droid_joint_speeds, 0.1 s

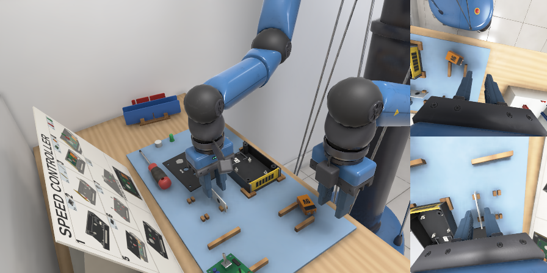R joints -25 24 73 0 -97 116, 530 -1 54, -1 0 -100, 100 0 -1, 28. L joints 0 -5 118 0 -113 0, 390 214 96, 0 0 -100, 0 100 0, 30. Torso joints 730. Camera 774 460 566, -37 -73 -57, -85 52 -10

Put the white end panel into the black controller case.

[0.00, 0.00, -0.16, 0.00, 0.16, 0.00, 0.71, 0.00, 0.00, 0.00, 0.00, 0.00, 0.00, 0.68, 0.000]
